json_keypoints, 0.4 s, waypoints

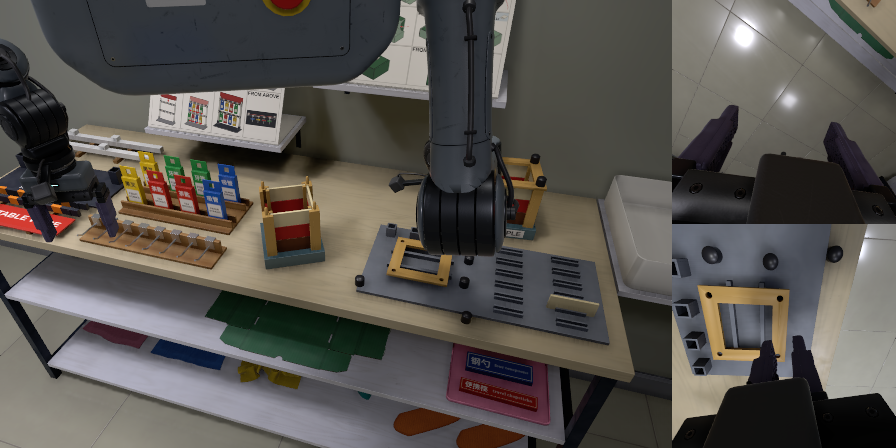R 190 -334 918, 0 0 -100, -98 18 0, 20. L 150 320 1050, 0 0 -100, 0 -100 0, 94. Base. Camera -544 -45 1555, 79 -9 -61, -12 -99 -1
{"right": {"points": [190.6, -334.9, 1038.1, 209.9, -338.1, 918.0, 170.8, -330.9, 918.1]}, "left": {"points": [150.0, 320.4, 1170.2, 150.0, 263.4, 1050.2, 149.9, 377.4, 1050.2]}, "base": [0.0, 0.0, 0.000]}

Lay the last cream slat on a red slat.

{"right": {"points": [133.6, -470.6, 1008.5, 152.8, -476.1, 888.5, 114.8, -464.3, 888.5]}, "left": {"points": [150.5, 320.0, 1170.1, 150.4, 263.0, 1050.1, 150.5, 377.0, 1050.1]}, "base": [0.0, 0.1, 0.000]}
